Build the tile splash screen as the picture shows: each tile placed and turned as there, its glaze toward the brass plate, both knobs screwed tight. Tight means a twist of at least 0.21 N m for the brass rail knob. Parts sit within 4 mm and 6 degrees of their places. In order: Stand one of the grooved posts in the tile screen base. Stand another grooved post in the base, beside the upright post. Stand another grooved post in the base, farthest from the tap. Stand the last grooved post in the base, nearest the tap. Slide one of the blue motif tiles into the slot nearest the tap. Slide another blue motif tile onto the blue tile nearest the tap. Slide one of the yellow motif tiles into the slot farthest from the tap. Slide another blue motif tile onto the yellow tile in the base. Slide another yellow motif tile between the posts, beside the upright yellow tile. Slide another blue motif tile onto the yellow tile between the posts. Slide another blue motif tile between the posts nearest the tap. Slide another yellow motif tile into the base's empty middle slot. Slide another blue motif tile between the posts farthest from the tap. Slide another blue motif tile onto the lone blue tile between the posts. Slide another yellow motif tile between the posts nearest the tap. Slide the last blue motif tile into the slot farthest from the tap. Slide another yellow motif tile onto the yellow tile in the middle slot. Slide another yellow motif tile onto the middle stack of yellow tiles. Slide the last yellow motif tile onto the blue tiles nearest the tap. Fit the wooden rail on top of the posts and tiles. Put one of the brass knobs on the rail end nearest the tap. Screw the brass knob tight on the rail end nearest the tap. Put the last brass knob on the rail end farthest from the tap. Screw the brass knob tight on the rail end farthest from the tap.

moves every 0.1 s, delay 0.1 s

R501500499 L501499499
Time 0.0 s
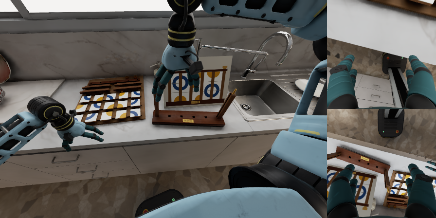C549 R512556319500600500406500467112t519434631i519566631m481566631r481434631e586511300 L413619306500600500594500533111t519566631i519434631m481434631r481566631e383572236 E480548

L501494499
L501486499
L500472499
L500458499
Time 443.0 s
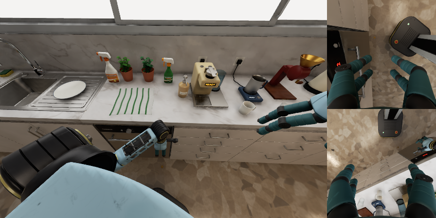C549 R579558278500600500415500553112t519434631i519566631m481566631r481434631e610511208 L499664313500600500497500400040t518528631i519472631m481472631r481528631e437618270 E532549

R499529499e500529500 L499530500e501529500
R499529499e500529500 L499529499e501529500
R499527499e500529500 L500527499e501529500
R499528499e500529500 L500528499e500529501
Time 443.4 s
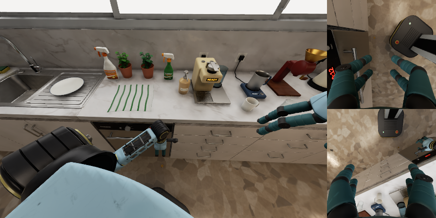C549 R579559278500600500415500553112t519434631i519566631m481566631r481434631e610511208 L499664313500600500497500400040t518528631i519472631m481472631r481528631e436618270 E532549

R499528499e500529500 L500528499e500529501
R500530499e500529500 L499530499e500529501
R499529499e500529500 L499529500e500529500
R499528499e500529501 L499528500e501529500
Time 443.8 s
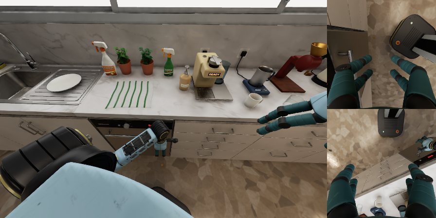C549 R579559278500600500415500553112t519434631i519566631m481566631r481434631e610511209 L499664313500600500497500400040t518528631i519472631m481472631r481528631e436618270 E532549

R499527499e500529501 L499527500e501529500
R499528499e500529501 L500528499e501529500
R499528499e500529500 L500529499e500529500
R499528499e500529500 L500528499e500529501
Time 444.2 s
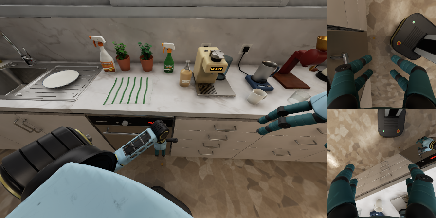C549 R579558278500600500415500553112t519434631i519566631m481566631r481434631e610511209 L499664313500600500497500400040t518528631i519472631m481472631r481528631e437618270 E532549

R500529499e500529500 L499529499e500529501
R500528499e500529500 L499528499e500529501
R499529499e500529501 L499529499e500529500
R499528499e500529501 L500528500e501529500
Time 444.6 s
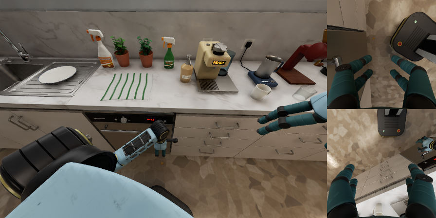C549 R579559278500600500415500553112t519434631i519566631m481566631r481434631e610511208 L499664313500600500497500400040t518528631i519472631m481472631r481528631e436618270 E532549

R499528499e500529501 L500528500e501529500
R499528499e500529501 L500528500e501529500
R499528499e500529501 L499529499e500529500
R499528499e500529501 L499528499e500529500
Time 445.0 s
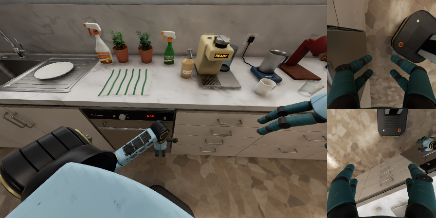C549 R579558278500600500415500553112t519434631i519566631m481566631r481434631e610512209 L499664313500600500497500400040t518528631i519472631m481472631r481528631e437618270 E532549

R499528499e500529500 L499528499e500529501
R499528499e500529500 L500528500e500529501
R500528499e500529500 L500528500e501529501
R500529499e500529501 L500529500e501529500
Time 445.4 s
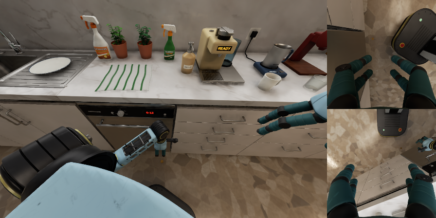C549 R579558278500600500415500553112t519434631i519566631m481566631r481434631e610512209 L499664313500600500497500400040t518528631i519472631m481472631r481528631e437618270 E532549

R500529499e500529501 L499528499e500529500
R499529499e500529501 L499529499e500529500
R499528499e500529501 L499528499e500529500
R499526500e499528501 L500527500e501529501
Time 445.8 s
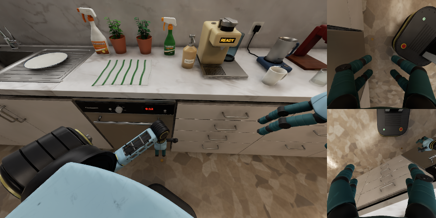C549 R579559278500600500415500553112t519434631i519566631m481566631r481434631e610512209 L499664313500600500497500400040t518528631i519472631m481472631r481528631e437618270 E532549

R499524500e499527501 L500524500e501529501
R499520500e499525501 L500520500e501527502
R499516499e499520500 L499516499e500521501
R499511499e500514500 L499511499e500514501
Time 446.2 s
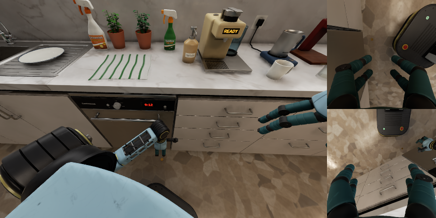C549 R579558278500600500415500553112t519434631i519566631m481566631r481434631e609511209 L499663313500600500497500400040t518528631i519472631m481472631r481528631e437618270 E532549

Le500508500
R499503499 L500503500
hold
L500501500
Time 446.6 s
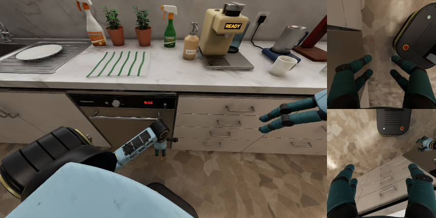C549 R579557278500600500415500553112t519434631i519566631m481566631r481434631e609511209 L499662313500600500497500400040t518528631i519472631m481472631r481528631e437618270 E532549

hold
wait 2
R500502499 L499502499
R500505499e500505500 L499505499e500505500
R499510499e500510500 L499510500e500510500
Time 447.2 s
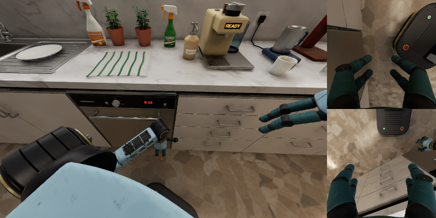C549 R579557278500600500415500553112t519434631i519566631m481566631r481434631e609511209 L499662313500600500497500400040t518528631i519472631m481472631r481528631e437618270 E532549

R499514499e500515501 L500514500e500515501
R499518500e500519501 L500518500e501519501
R499522500e500523501 L500522499e500523500
R500527499e500526500 L500527499e500526500
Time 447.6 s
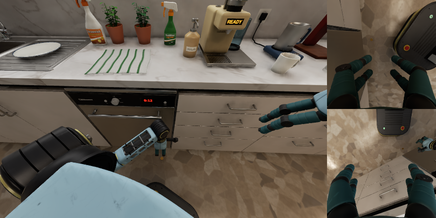C549 R579557278500600500415500553112t519434631i519566631m481566631r481434631e610510209 L499662313500600500497500400040t518528631i519472631m481472631r481528631e437618270 E532549

R500530499e500528500 L499531499e500528500
R500534499e501530500 L499534500e500529499
R499533499e501530500 L499534500e500529499
R499531499e501530501 L500531500e500529500
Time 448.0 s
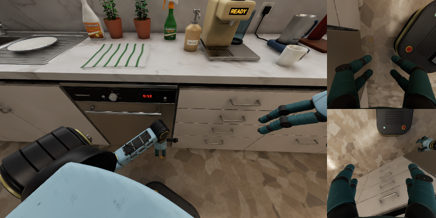C549 R579558278500600500415500553112t519434631i519566631m481566631r481434631e610510209 L499663313500600500497500400040t518528631i519472631m481472631r481528631e437617270 E532549

R499528499e500529501 L500528499e500529500
R499529499e500529501 L500528499e500529500
R499529499e500529500 L500529499e500529500
R500528500e500529500 L500528500e500529500
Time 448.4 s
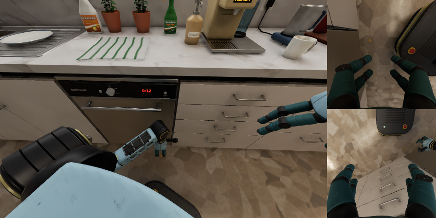C549 R579558278500600500415500553112t519434631i519566631m481566631r481434631e610510209 L499664313500600500497500400040t518528631i519472631m481472631r481528631e437617270 E532549

R500528500e500529500 L500528500e500529500
R500528500e500529501 L499529500e500529500
R499528499e500529500 L499528500e500529500
R499529499e500529500 L499529500e500529500
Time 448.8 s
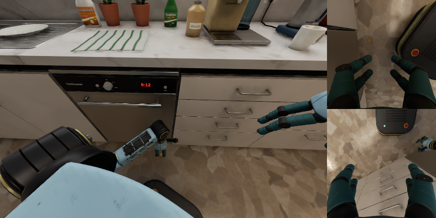C549 R579558278500600500415500553112t519434631i519566631m481566631r481434631e610510209 L499664313500600500497500400040t518528631i519472631m481472631r481528631e437617270 E532549

R499528499e500529500 L500528500e500529500
R499528499e500529500 L500528499e500529501
R500529499e500529500 L500529499e500529500
R500529499e500529500 L500529499e500529500
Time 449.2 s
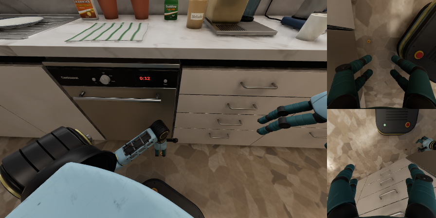C549 R579558278500600500415500553112t519434631i519566631m481566631r481434631e610510209 L499664313500600500497500400040t518528631i519472631m481472631r481528631e437617270 E532549

R500528500e500529501 L500528500e500529500
R499527500e500529501 L500528500e500529500
R499528500e500529501 L500529500e500529500
R499529499e500529500 L499529500e500529500
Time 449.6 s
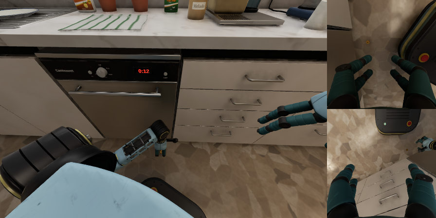C549 R579558278500600500415500553112t519434631i519566631m481566631r481434631e610510209 L499664313500600500497500400040t518528631i519472631m481472631r481528631e437617270 E532549

R499528499e500529500 L499528500e500529500
R500529499e500529500 L500528500e500529500
R500528499e500529500 L500528500e500529500
R500529500e500529500 L500529499e500529500
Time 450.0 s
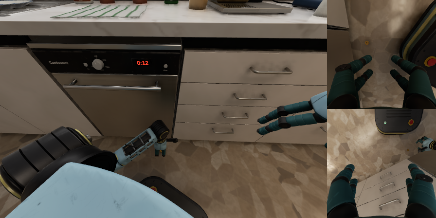C549 R579558278500600500415500553112t519434631i519566631m481566631r481434631e610512209 L499664313500600500497500400040t518528631i519472631m481472631r481528631e437618270 E532549

R499529500e500529501 L500529499e500529500
R499528500e500529501 L500528499e500529500
R499528499e500529500 L500528500e500529500
R500528499e500529500 L500528500e500529500
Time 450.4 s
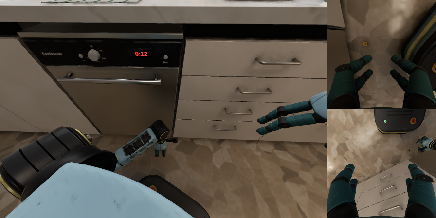C549 R579559278500600500415500553112t519434631i519566631m481566631r481434631e610510209 L499664313500600500497500400040t518528631i519472631m481472631r481528631e437617270 E532549

R500528499e500529500 L499528500e500529500
R500529499e500529500 L499529500e500529500
R499529500e500529500 L499529500e500529500
R499529500e500529501 L500529500e500529500
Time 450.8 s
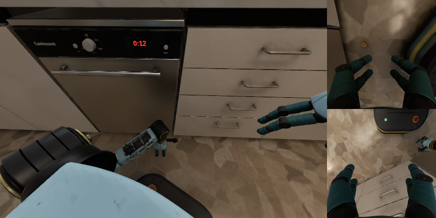C549 R579558278500600500415500553112t519434631i519566631m481566631r481434631e610510209 L499664313500600500497500400040t518528631i519472631m481472631r481528631e437617270 E532549

R499528500e500529501 L500528500e500529500
R500527499e500529500 L500528500e500529500
R500527499e500529500 L500528500e500529500
R500528499e500529500 L500528500e500529500
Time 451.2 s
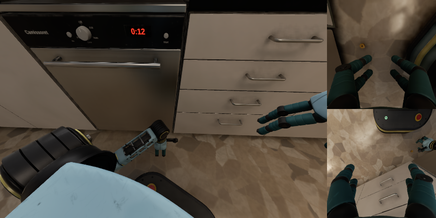C549 R579558278500600500415500553112t519434631i519566631m481566631r481434631e610510209 L499664313500600500497500400040t518528631i519472631m481472631r481528631e437617270 E532549

R499527500e500528501 L500527500e500529501
R499524500e499528501 L500524499e500529501
R499520500e499525501 L500520499e500526501
R500515499e499520500 L500516500e501521501
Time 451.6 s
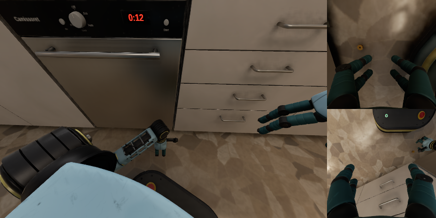C549 R579558278500600500415500553112t519434631i519566631m481566631r481434631e610510209 L499663313500600500497500400040t518528631i519472631m481472631r481528631e437617270 E532549

R500511499e500513500 L500511500e501514501
hold
L500503500
hold
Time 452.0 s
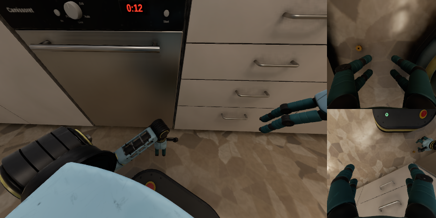C549 R579557278500600500415500553112t519434631i519566631m481566631r481434631e609511209 L499662313500600500497500400040t518528631i519472631m481472631r481528631e437618270 E532549

R499501500
hold
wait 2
L498508510500502500500
L496516521500504500500
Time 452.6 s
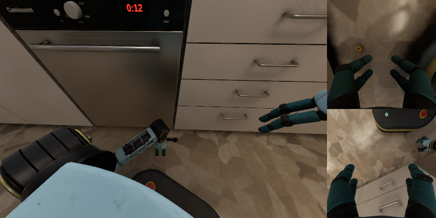C549 R579557278500600500415500553112t519434631i519566631m481566631r481434631e609511209 L499662313500600500497500400040t518528631i519472631m481472631r481528631e437618270 E532549

L494527536500506500500
L492534546500507499500
L491539554501509499500
L490542556501509499500
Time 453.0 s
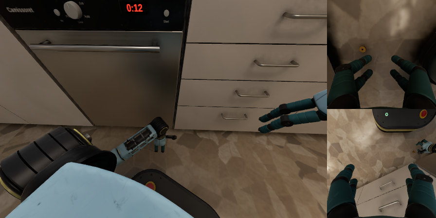C549 R579557278500600500415500553112t519434631i519566631m481566631r481434631e609511209 L497669322499600499492499400040t518528631i519472631m481472631r481528631e438618275 E532549

L490542552501509499500
L492541543501507499500
L494536529501505499500
L497530517
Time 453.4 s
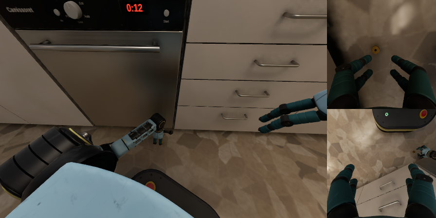C549 R579557278500600500415500553112t519434631i519566631m481566631r481434631e610511209 L495683339500600499482499402040t518528631i519472631m481472631r481528631e442616285 E532549

L498520508
hold
hold
L500501500
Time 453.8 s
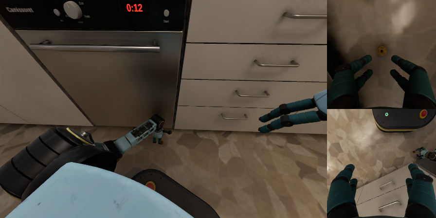C549 R579557278500600500415500553112t519434631i519566631m481566631r481434631e610511209 L494690343500600499480499402040t518528631i519472631m481472631r481528631e445616288 E532549

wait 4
L501500500
hold
hold
hold
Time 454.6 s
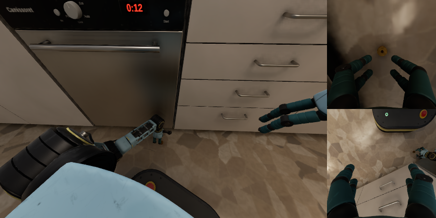C549 R579557278500600500415500553112t519434631i519566631m481566631r481434631e610511209 L494691343500600500480500402040t518528631i519472631m481472631r481528631e445616288 E532549

L500508500
L501517500
L501525499
L501527499501499500500
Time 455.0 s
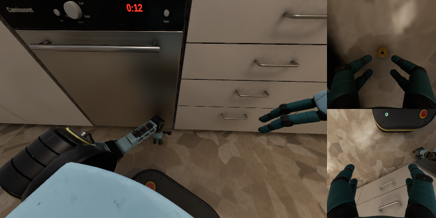C549 R579557278500600500415500553112t519434631i519566631m481566631r481434631e610511209 L494694343500600499480500402040t518528631i519472631m481472631r481528631e446616288 E532549

L501525499
L500520500
L500513499
hold
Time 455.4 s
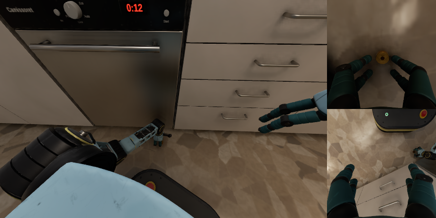C549 R579557278500600500415500553112t519434631i519566631m481566631r481434631e609511209 L494702343500600500481500402040t518528631i519472631m481472631r481528631e449616289 E532549

hold
hold
hold
L500500500t500489500i500511500m500511500r500488500
L499501500
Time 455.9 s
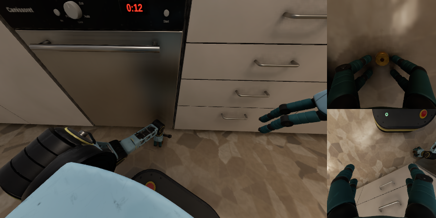C549 R579557278500600500415500553112t519434631i519566631m481566631r481434631e609511209 L494703343500600500481500402040t518528631i519472631m481472631r481528631e450616289 E532549

Lt500489500i500511500m500512500r500488500
Lt500499499i500503499m500502499r500497499
Lt500489495i500519492m500516493r500484492
Lt500478489i500533482m500529483r500471483
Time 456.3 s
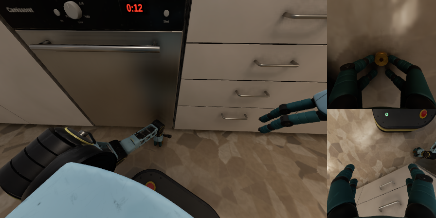C549 R579557278500600500415500553112t519434631i519566631m481566631r481434631e609511209 L494703343500600500481500402026t518521631i519478631m481483630r481516631e450616289 E532549

L500500499t500473486i500539476m500533478r500467478
L500498499t500475488i500538477m500522485r500478485
L500492499t500475489i500538478m500521487r500479487
L500485499t500481493i500531485m500514493r500486493
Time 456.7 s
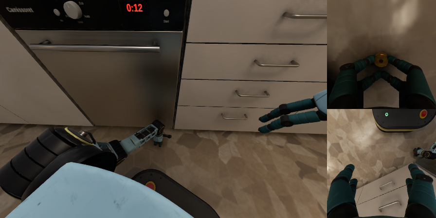C549 R579557278500600500415500553112t519434631i519566631m481566631r481434631e609511209 L494703343500600500481500402022t518518629i519480630m481495625r481505625e450616289 E532549

L501475496t500487496i500522491m500506498r500494498
L502468490t500488497i500521492m500505498r500496498
L505460479t500485495i500525490m500510496r500491496
L507455468t500481493i500529487m500514493r500487493
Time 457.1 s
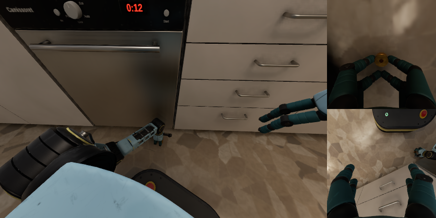C549 R579557278500600500415500553112t519434631i519566631m481566631r481434631e609511209 L495697341500600501481501402023t518519630i519480630m481494626r481505626e447617287 E532549

L509450458t500478491i500533483m500517490r500483490
L510448452t500476489i500536480m500520487r500480487
L510450453t501474487i500539476m500523484r500477484
L509454457499500501500t501473487i500541475m500525483r500476483
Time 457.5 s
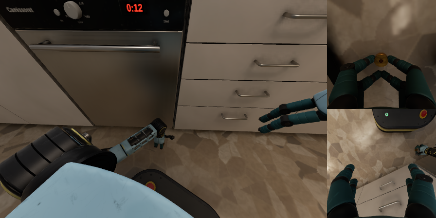C549 R579557278500600500415500553112t519434631i519566631m481566631r481434631e610511209 L497680328501600501481501402022t518518630i519480630m481495626r481505626e440618279 E532549

L507463465i500541474
L505471472t500478489i500534478m500525482r500475483
L504482483t499486494i500522487m500523485r500477486
Lt499508506i500490506m500490505r500511506
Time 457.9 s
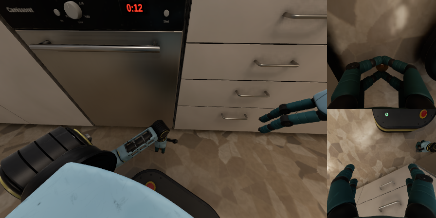C549 R579557278500600500415500553112t519434631i519566631m481566631r481434631e610511209 L499668317500600501481501402000t519506625i519496625m481496626r481504626e437618274 E532549

Lt499503502i500501501m500502500r500498500
Lt500494498i500512495m500513494r500488495
Lt500504502i500493503m500494502r500507503
hold
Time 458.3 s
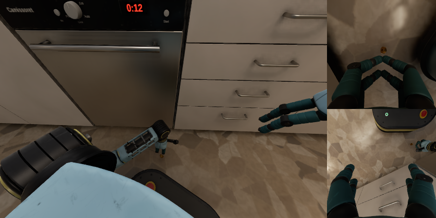C549 R579557278500600500415500553112t519434631i519566631m481566631r481434631e610511209 L500667316500600500481500402000t518508628i519496627m481494628r481505628e437618273 E532549

hold
Lt500503501
Lm500498501
hold
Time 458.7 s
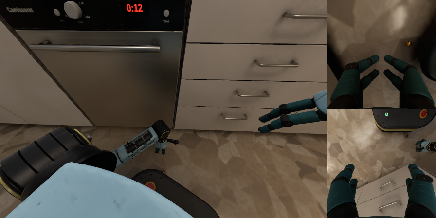C549 R579557278500600500415500553112t519434631i519566631m481566631r481434631e610511209 L500667316500600500481500402010t518514631i519487631m481487631r481513631e437618273 E532549

hold
hold
hold
hold
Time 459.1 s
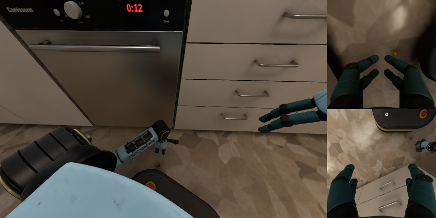C549 R579557278500600500415500553112t519434631i519566631m481566631r481434631e610511209 L500667316500600500481500402011t518514631i519487631m481486631r481514631e437618273 E532549

hold
hold
hold
hold
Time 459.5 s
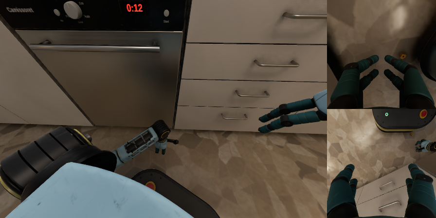C549 R579557278500600500415500553112t519434631i519566631m481566631r481434631e610511209 L500667316500600500481500402011t518514631i519487631m481486631r481514631e437618273 E532549

hold
hold
hold
hold
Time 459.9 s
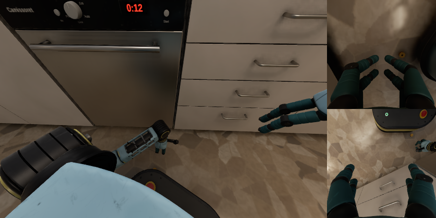C549 R579557278500600500415500553112t519434631i519566631m481566631r481434631e610511209 L500667316500600500481500402011t518514631i519487631m481486631r481514631e437618273 E532549

hold
B493499500
B500500500
hold
hold
